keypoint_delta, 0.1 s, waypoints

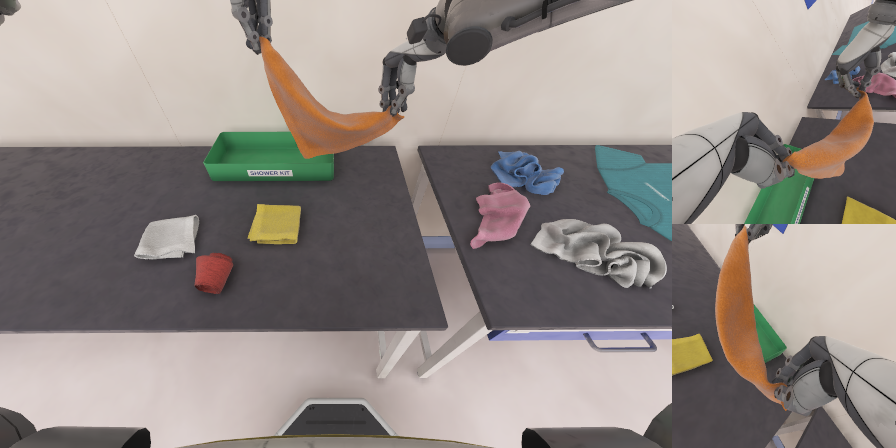R 124 244 536, 0 100 0, -44 0 90, 0, tips 19 49 132, 28 63 137, 5 57 135, -12 52 132. L -151 140 583, 1 100 -1, -62 0 -78, 0, tips 18 -48 134, 27 -58 137, 6 -48 131, -11 -51 131. Base. Head 0 49. Camera 605, 0 75 66, 100 0 0

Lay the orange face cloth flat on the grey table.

R484520476499500501499500501t504533481i492472486m501489494 L505498496496499504504499495t506459476i492527486m499505497r500500500 B500500500 E500500
